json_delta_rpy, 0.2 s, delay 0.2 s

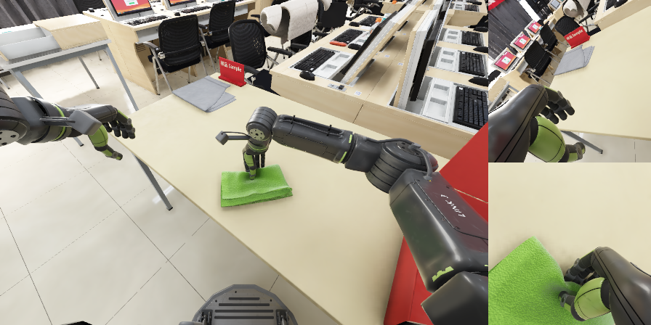R 486 -24 19, -40 -9 -91, 89 20 -41, 9, tips 17 37 123, 21 61 125, 4 62 125, -13 59 122, -27 60 110. L 419 282 222, 17 -2 -98, -98 9 -18, 44, tips 14 -17 124, 21 -76 125, 4 -77 125, -13 -77 121, -28 -79 110. Base. Head 0 49. Camera 100 2 523, 66 0 -75, 0 -100 0

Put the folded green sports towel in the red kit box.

{"right": {"grip": 0.00, "thumb": {"thumb_x": 0.9, "thumb_y": 4.8, "thumb_z": -1.8}, "index": {"index_x": -0.2, "index_y": -2.4, "index_z": -1.2}, "middle": {"middle_x": -0.4, "middle_y": -2.3, "middle_z": -0.1}, "ring": {"ring_x": 0.0, "ring_y": -1.7, "ring_z": 0.1}}}
